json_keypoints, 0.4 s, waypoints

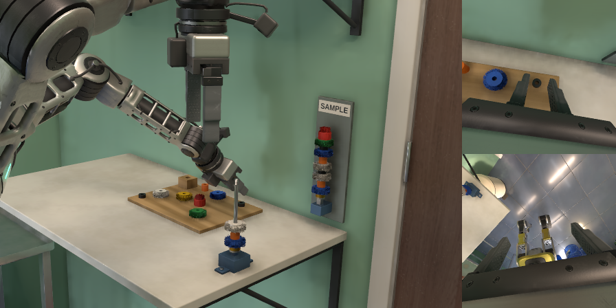R 382 -128 1226, 0 0 -100, 0 -100 0, 110. L 611 506 903, 63 32 -71, 45 -89 0, 33. Base. Camera 225 -895 1402, 24 93 -27, 97 -25 3
{"right": {"points": [382.4, -128.5, 1346.1, 382.3, -63.4, 1226.2, 382.2, -193.4, 1226.1]}, "left": {"points": [535.4, 467.0, 987.6, 623.1, 481.7, 902.8, 599.1, 529.3, 903.0]}, "base": [0.0, 0.0, 0.000]}

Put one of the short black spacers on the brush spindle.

{"left": {"points": [544.5, 472.3, 952.3, 632.8, 487.0, 868.1, 608.8, 534.6, 868.0]}, "base": [0.1, 0.0, 0.000]}
